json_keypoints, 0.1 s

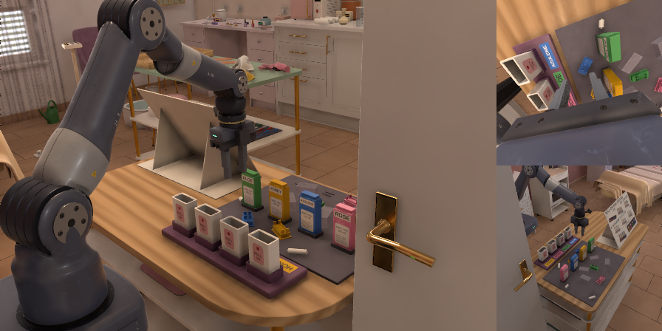R 588 81 153, -1 0 -100, 100 -10 0, 40. Base. Camera -258 -742 647, 68 63 -38, 66 -75 -5
{"arm": {"points": [588.2, 81.6, 273.1, 557.6, 84.3, 153.3, 617.5, 78.3, 153.0]}, "base": [0.0, 0.0, 0.000]}

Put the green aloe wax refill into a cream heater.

{"arm": {"points": [636.9, 95.4, 265.1, 607.0, 98.4, 145.1, 667.0, 92.5, 145.2]}, "base": [0.0, 0.1, 0.000]}
